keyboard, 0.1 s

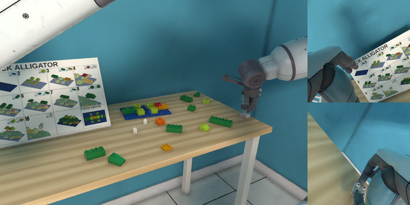R 421 437 959, -1 100 0, 61 1 79, 13, tips 24 34 133, 26 80 135, 9 54 86. L -411 65 672, 0 100 0, 53 0 -85, 119, tips 21 14 152, 30 -130 154, 6 -130 154. Base. Camera 1199, 0 37 93, 100 -1 0

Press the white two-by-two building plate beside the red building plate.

R> a21 r6 w6 q3 x13 thumb 0 1 0 index 0 -1 0 middle 0 0 -2
